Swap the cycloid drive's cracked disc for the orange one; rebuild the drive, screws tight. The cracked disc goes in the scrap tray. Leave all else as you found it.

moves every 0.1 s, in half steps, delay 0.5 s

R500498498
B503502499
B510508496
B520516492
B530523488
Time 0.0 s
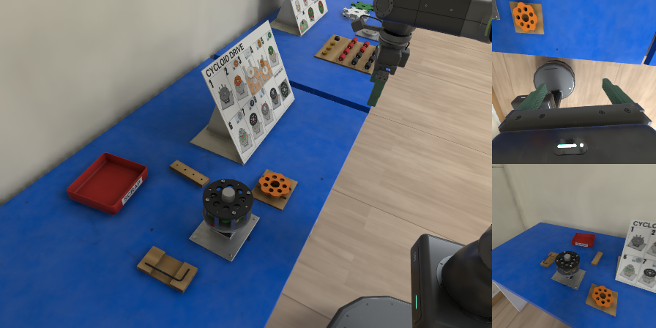C544 R591616445500600500531500595110e632529367

B538528485
B543533482
B547536480
R500500498 B550537480
B550537480
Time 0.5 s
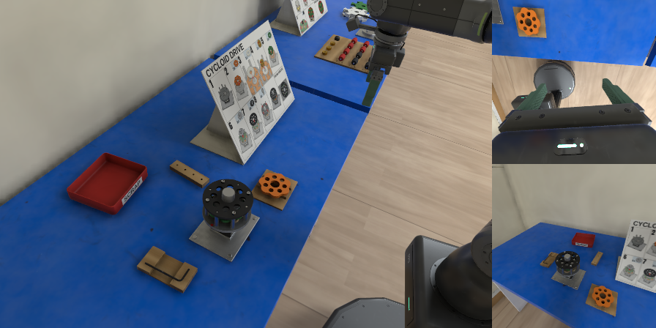C544 R586616443500600500533500594110e627529365

B547536481
B542533483
B536528485
B528521488
B519514492
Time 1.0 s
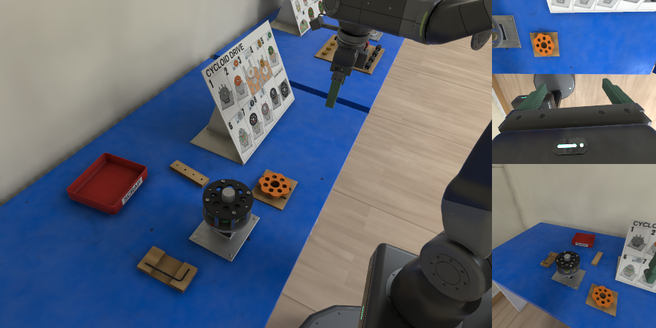C544 R562616439500600500539500592110e600529358

B509507496
hold
hold
hold
hold
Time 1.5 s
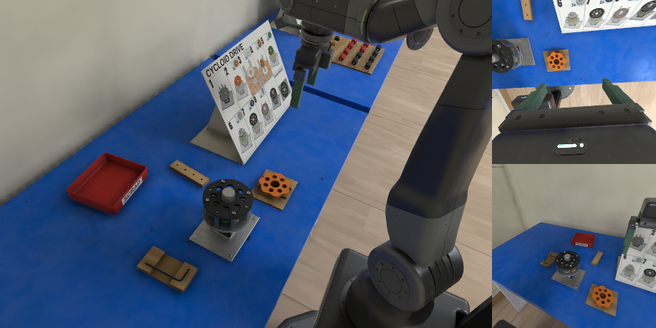C544 R544616436500600500545500589110e575529353

hold
hold
R493506492500504500460
R486514481500508500460
R472528465500514500460
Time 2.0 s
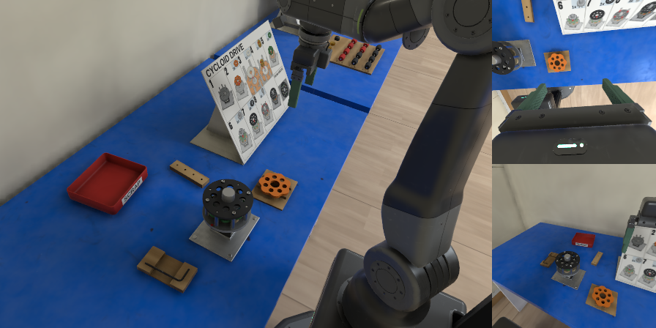C544 R543616436500600500545500589110e572529353

R459540450500520500500
R448548441500526500500
R442552434500530500460
R439550431501530502460
R436542428501532502462
R434532424501534502500
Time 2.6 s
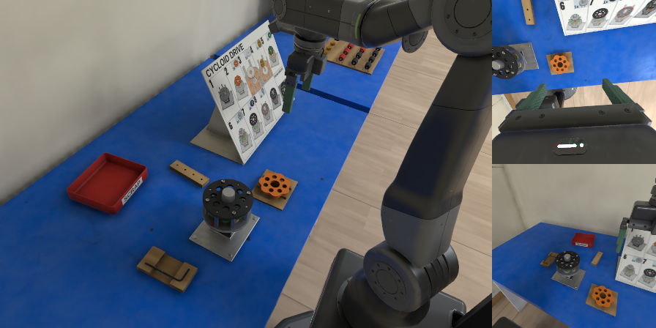C544 R540619432500600500551500586110e572529352

R432524423500534500500
R432514423498536501500
R432508423499536503500
R438502429501532502500
R445498438501528502500
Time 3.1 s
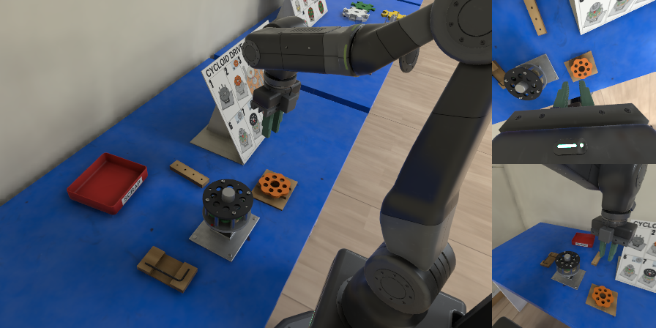C544 R524633414500600500573500569012e568529347

R461498456498520501500
R478498476498512501500
R491498490
hold
hold
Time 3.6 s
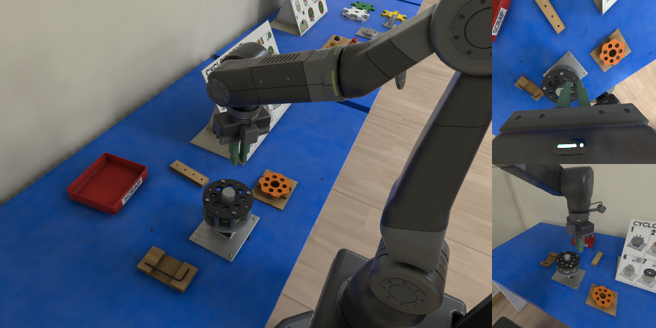C544 R505637394501600501591499541012e565529343

hold
hold
hold
hold
hold
R500502500500514500500
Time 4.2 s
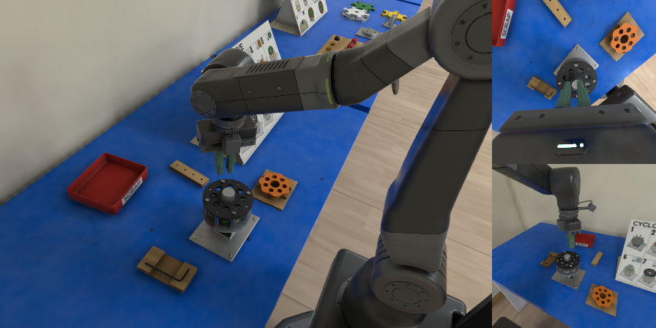C544 R499637387500600500595500532012e563529341

R501508504500534500500
R502514508500562500500
R505520511500586500500
R506524513501600502500
R506526513501606502500
R506528513500608500500
R506528513500610500500
R505524511500610500500
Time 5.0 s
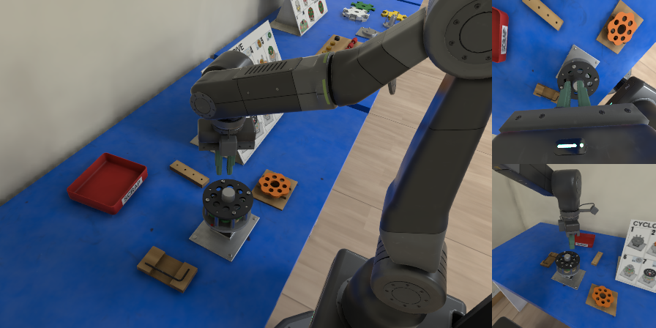C544 R499639388500600500600500505012e562529342

R505522511500606500500
R502514508500588500500
R501508502500568500500
R501512497503540501500
R501518497503514501500
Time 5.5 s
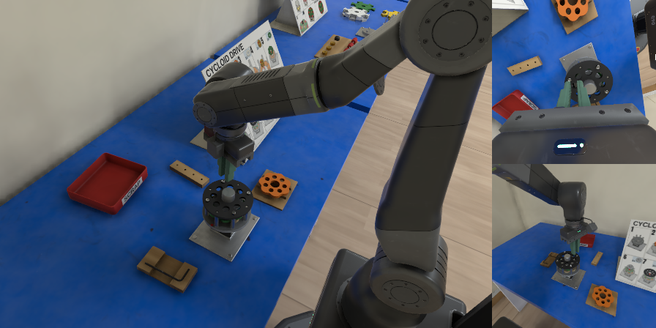C544 R501646392500600500558500418012e557531345

R502512499500502500500
hold
R502498499500500500500
hold
hold
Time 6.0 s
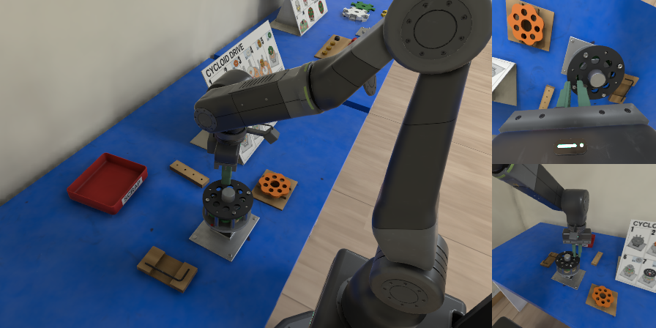C544 R501651393500600500488500401012e554532347

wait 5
R501498497
hold
hold
hold
R502498493
R498498488
R481498491
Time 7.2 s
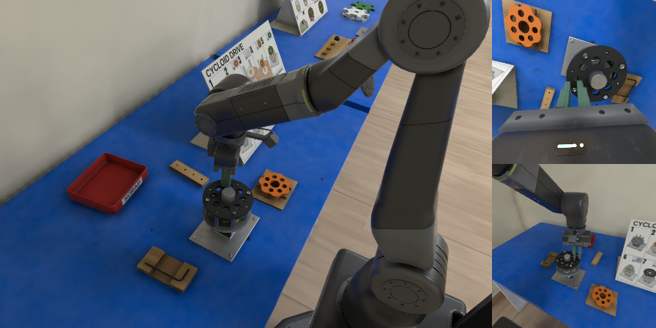C544 R501652393500600500487500401012e554532348

R463498497
R467500508
R490500516
R523500512
R544498499
R536500487
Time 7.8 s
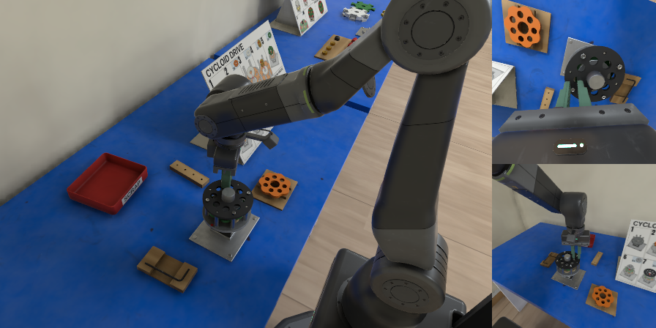C544 R501652392501600500486501401014e553532347

R509500481
R477498486
R458498499
R463500509
R490500516
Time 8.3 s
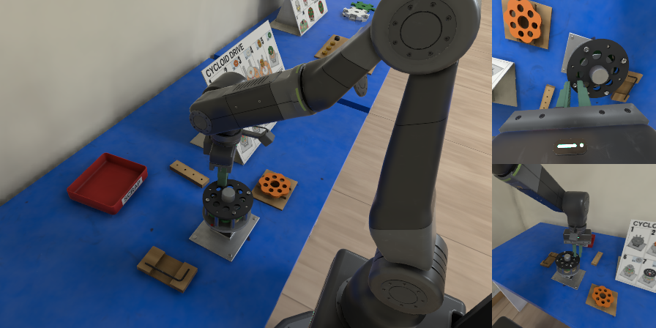C544 R500652394500600500487500401012e553532348

R524500509
R543498497
R536498487
R511498480
R477500486
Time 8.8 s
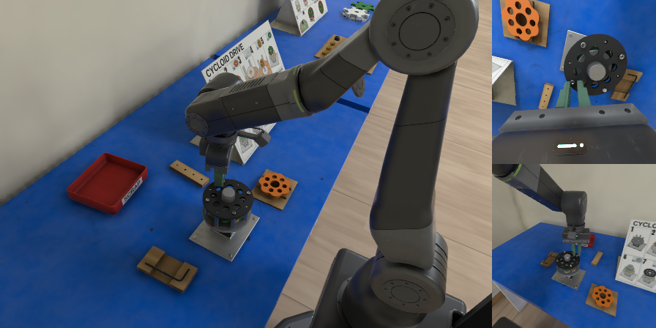C544 R497652393501600500487500401012e551533348

R456500501
R456500514
R486500517
R524498509
R545498496
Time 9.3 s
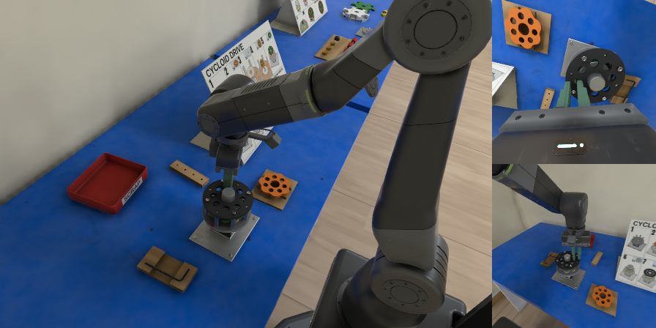C544 R502652392500600500487500401013e554532347

R536498487
R509498481
R477498486
R458500499
R463500509
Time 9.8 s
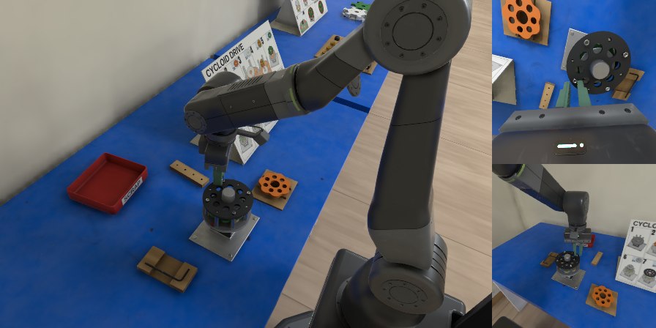C544 R498652394500600500487500401013e551533349

R490500516
R522498510
R543498497
R536498487
R511500480
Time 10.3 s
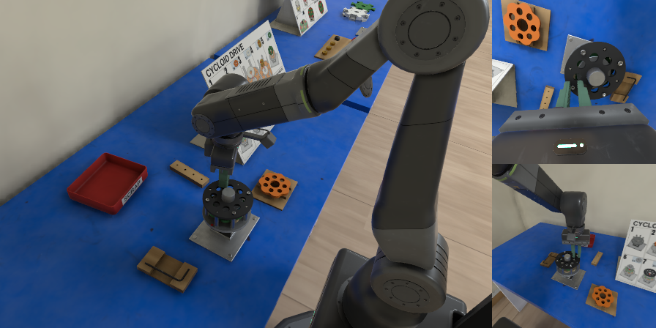C544 R498652393500600501486501401013e552533348

R477500486
R458500500
R457500511
R486500517
R520498510
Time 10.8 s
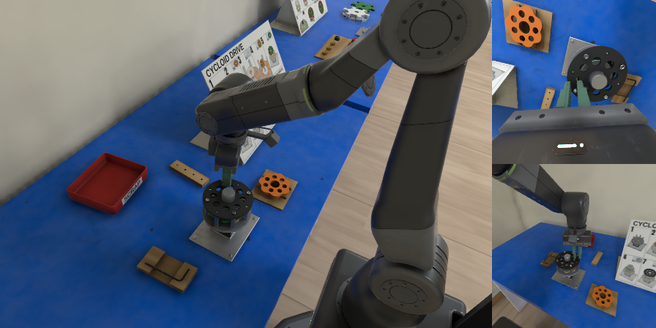C544 R502652393500600500487500401012e554532348

R539498498
R534498494
R514498491
R502500493
R501500496
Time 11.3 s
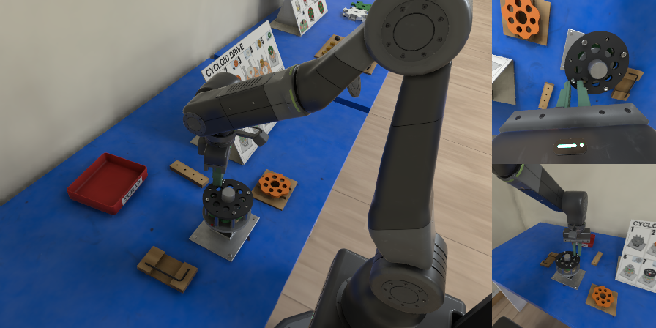C544 R496652394501600500487500401012e550533349

hold
hold
hold
R492496500
R484496501500500500488
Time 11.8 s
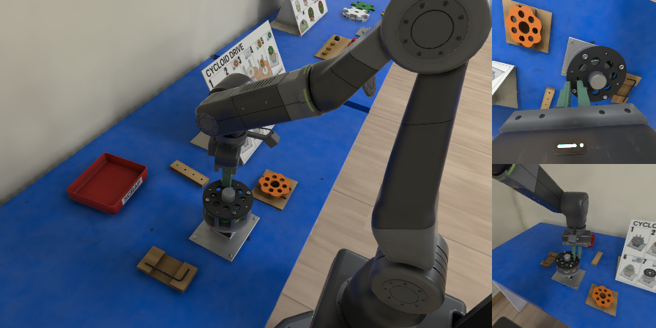C544 R502652393500600500487500401012e554532348

hold
R497498499
hold
hold
hold
R501500497500496500500
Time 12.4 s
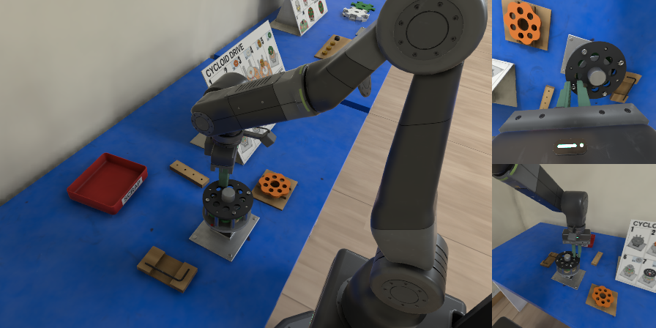C544 R499652393500600500487500401012e553532348

R499500498500478500500
R499498498500454500500
R501498497500426500500
R501498497498404501500
R501498497498396501500
R501498497500394500500
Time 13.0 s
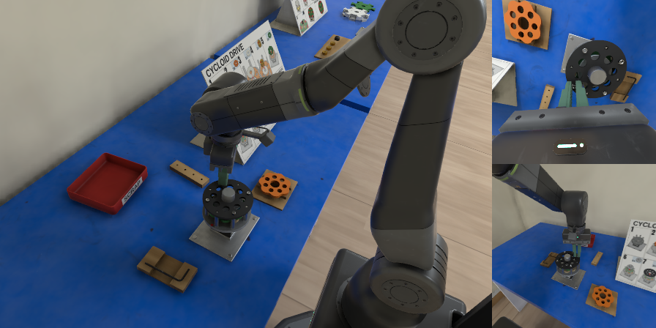C544 R499652393500600500488500401007e553532348

R501498497500392500500
R501498496500392500500
R501498496500392500500
R501498496499392498500
R501498496497392499500
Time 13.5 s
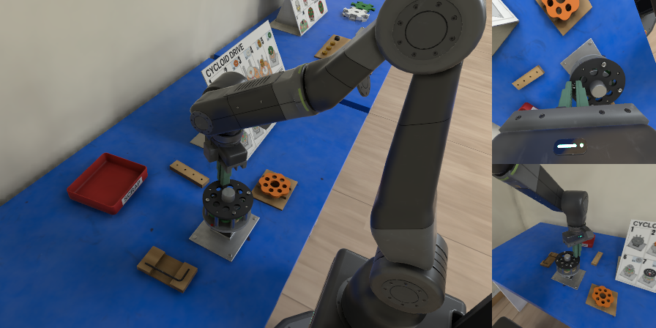C544 R499652393500600500557500418007e553532348

R501498496498392501500
R503498497500394500500
R503498497500394500500
R503498497499392498500
R503498497499392498500
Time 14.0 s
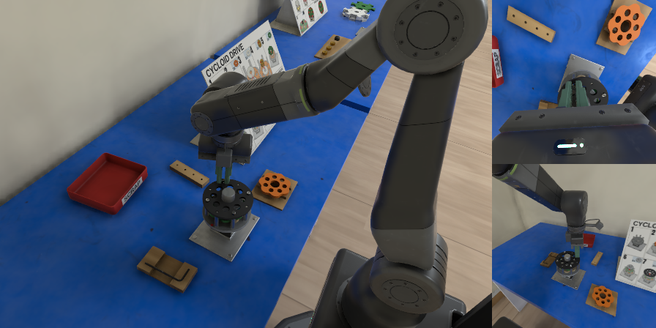C544 R499651393500600501600500506007e553532348

R501500497500392500500
R501500497500394500500
R503498497500394500500
R501498497500394500500
R501498497500394500500
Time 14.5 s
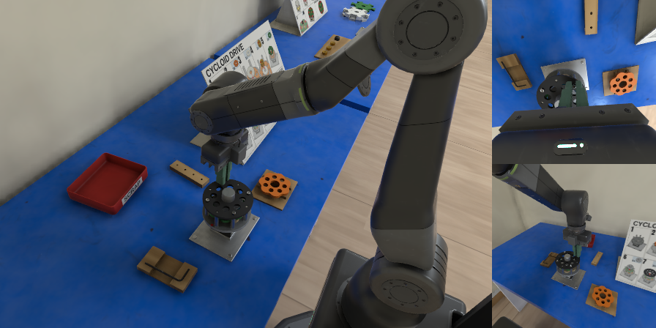C544 R499651393500600500547500588007e553532348

R502498499500394500500
R502498499500392500500
R502498499500392500500
R502498499500394500500
R502498499500398500500
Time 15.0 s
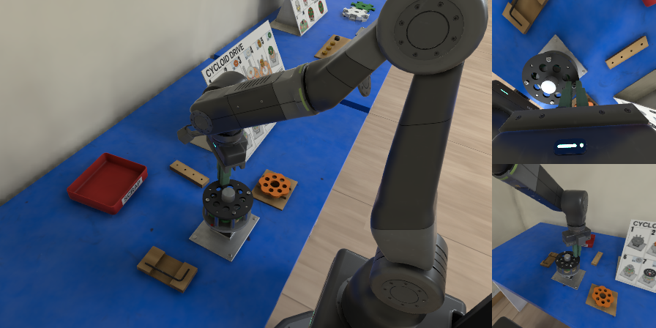C544 R499651393500600500449500586007e553532348

R500498500500418500500
R499500498500442500500
R501500497501470502500
R502498499501490502500
R502498499
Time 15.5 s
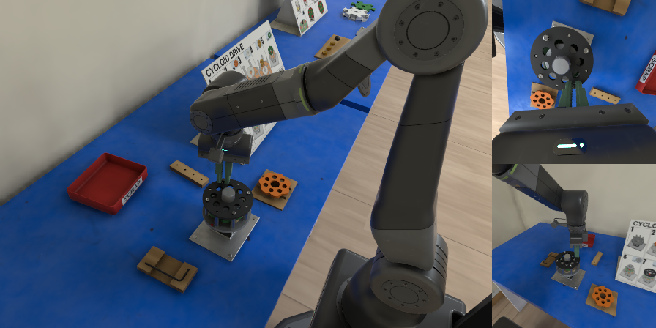C544 R499651393500600500400500501007e553532348

hold
hold
R502502499
R502504499500500500510
R502502499500500500506
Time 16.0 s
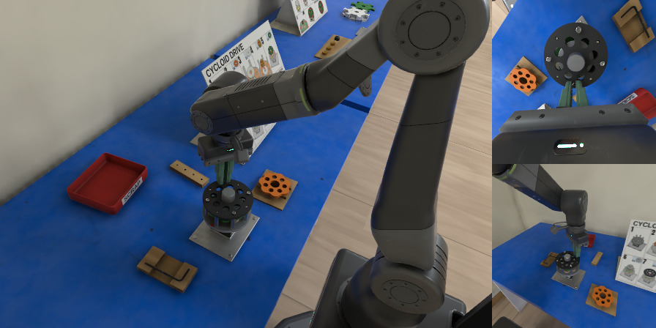C544 R499651393500600500410500455007e553532348

hold
hold
hold
hold
R500498500500502500500
R500490500500504500500
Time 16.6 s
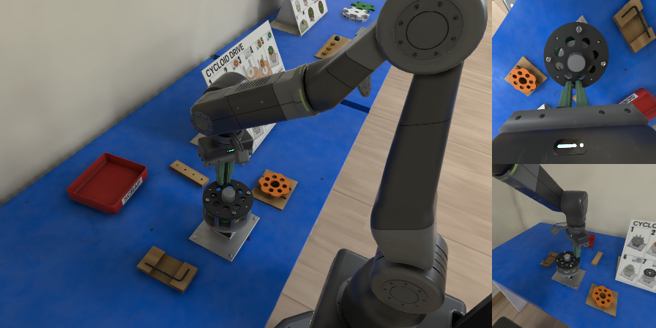C544 R499652393500600500410500455007e553532348

R501484497500512500500
R501482497500534500500
R502484499500560500500
R502484499500584500500
R501482497500602500500
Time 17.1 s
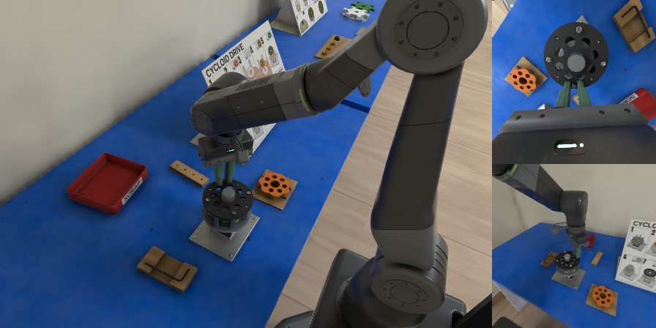C544 R499652393500600500410500456013e553532348

R498488494500608500500
R496494489500608500500
R495498485500608500500
R495498485500608500500
R495498485500608500500
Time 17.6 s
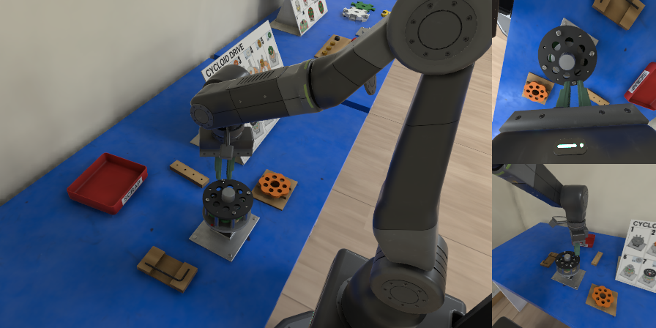C544 R499647393500600500400500499013e555531346

R495498483500608500500
R495500483500610500500
R495500485501610502500
R495500485501608502500
R497498484498608501500
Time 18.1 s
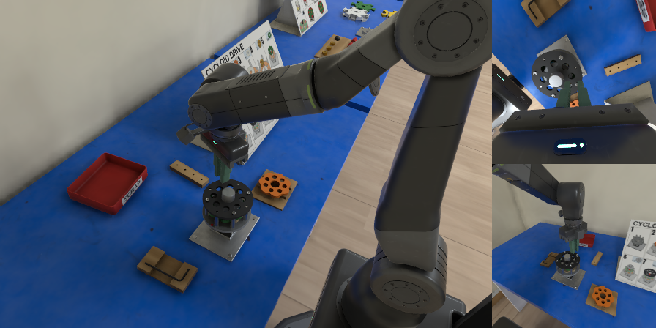C544 R498646390500600500448500585013e556531345

R495500483498608501500
R495500483500608500500
R495500485500608500500
R495498485500608500500
R495498485500608500500
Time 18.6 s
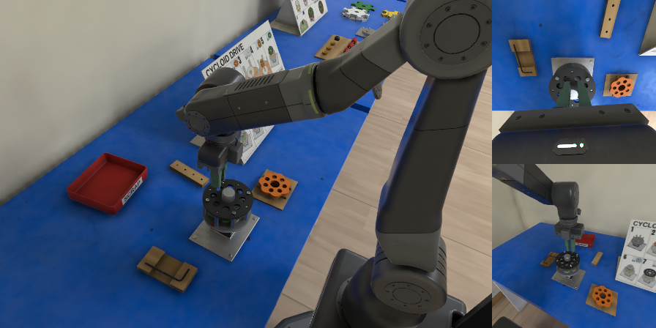C544 R496646386500600501548499588013e557531343

R495500485501610502500
R495502485501610502500
R498504488500608500500
R500510492500608500500
R499516498501604502500
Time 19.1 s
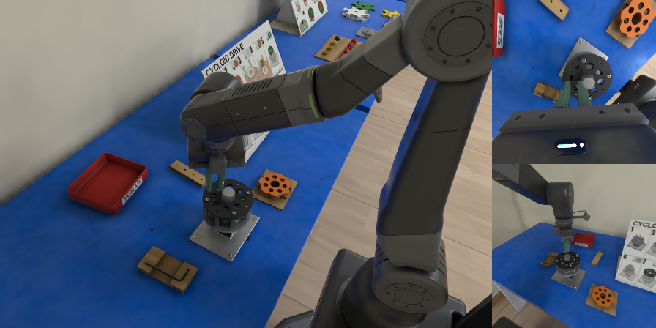C544 R495646382500600500600500503013e556531342

R500514500501588502500
R502512499498566501500
R502516499500538500500
R502520499500514500500
R502512499
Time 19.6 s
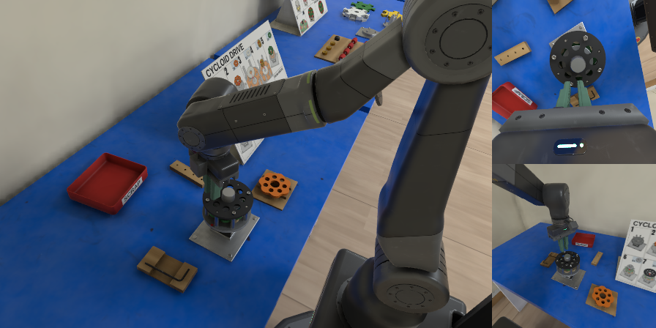C544 R494647378500600500553500415013e556531341

R502502499500500500500
hold
hold
hold
R500500494
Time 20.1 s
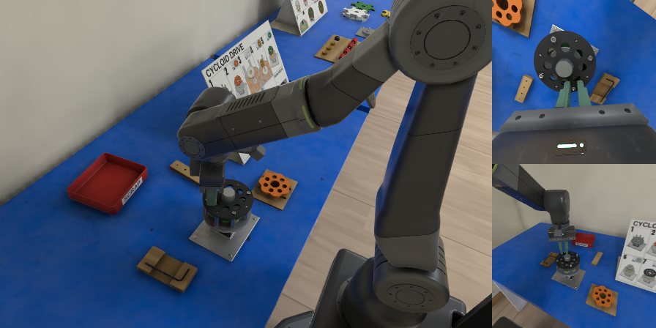C544 R493652378500600500504500400013e553532342

R498500488
R480500489500500500497
R464500492
R470500503
R490500514
R521498514499500503500
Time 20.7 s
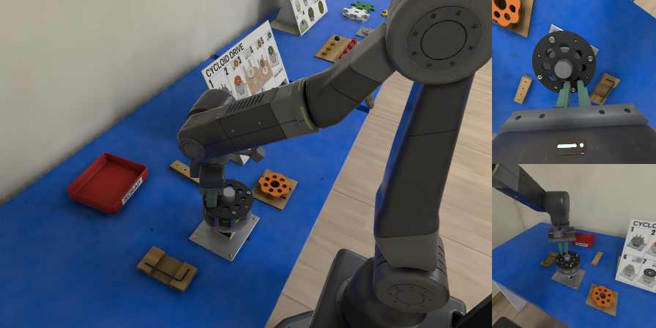C544 R493652378500600500504500400014e552532342

R544498505
R537498493
R514498483
R480500483
R458500492
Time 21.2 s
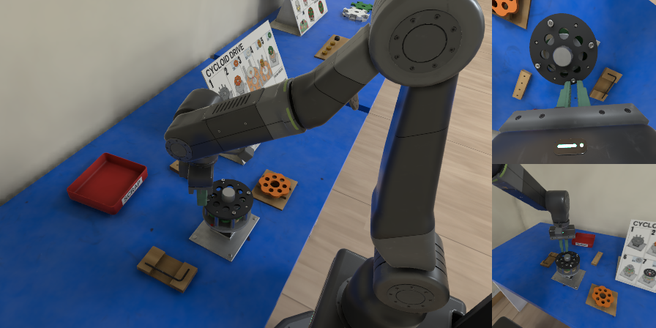C544 R488652379501600500504500400011e548533343

R461500504
R488500514
R521500514
R544498505
R539498492
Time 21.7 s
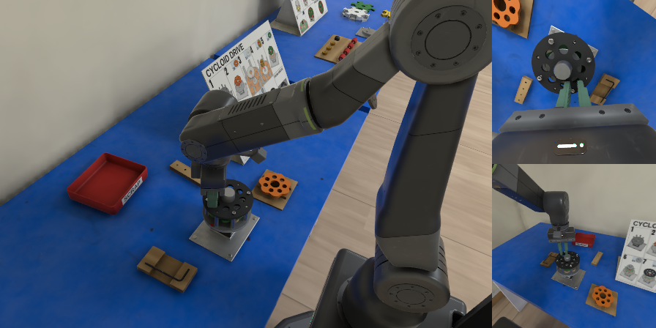C544 R493652378500600501503501400014e552532342

R513498481
R478500484
R458500492
R461500504
R490500514
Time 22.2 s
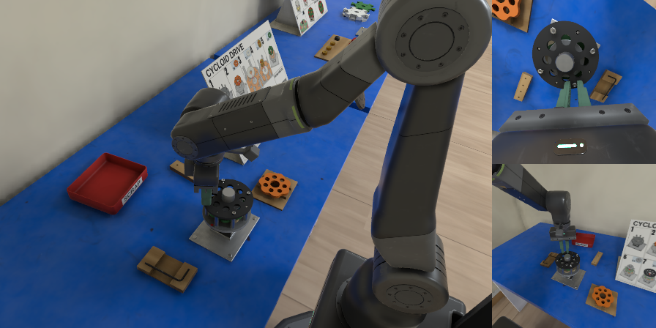C544 R492652379500600500503500400012e551532343

R523500514
R544498505
R536498493
R513498481
R480498483
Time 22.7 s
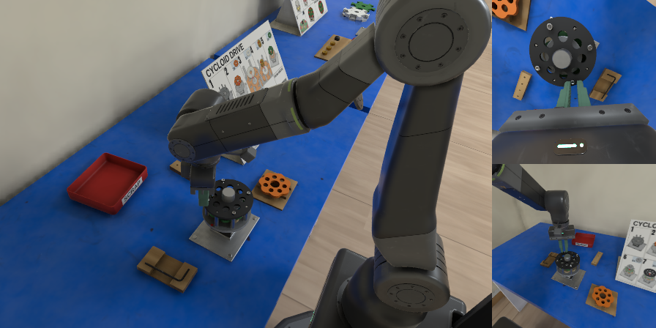C544 R488652378500600501503501400011e549533343

R458500492
R461500504
R488500514
R523500514
R544498505
